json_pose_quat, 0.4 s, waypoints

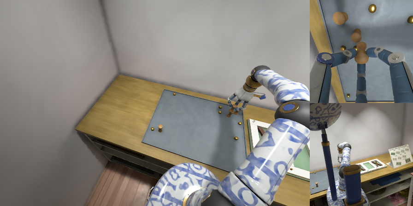R 645 -130 133, 0 1 -100, -86 50 1, 23, tips 0 -19 146, 18 9 146, -17 10 146. Base. Camera 12 178 773, 60 21 -78, 33 -94 0
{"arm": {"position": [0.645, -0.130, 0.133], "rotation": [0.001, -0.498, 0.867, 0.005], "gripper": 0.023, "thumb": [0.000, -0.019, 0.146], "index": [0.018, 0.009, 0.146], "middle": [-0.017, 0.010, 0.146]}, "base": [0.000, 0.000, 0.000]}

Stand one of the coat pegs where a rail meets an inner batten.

{"arm": {"position": [0.646, -0.131, 0.133], "rotation": [0.002, -0.498, 0.867, 0.005], "gripper": 0.008, "thumb": [0.000, -0.009, 0.142], "index": [0.006, 0.003, 0.140], "middle": [-0.004, 0.002, 0.140]}, "base": [0.001, -0.080, 0.000]}
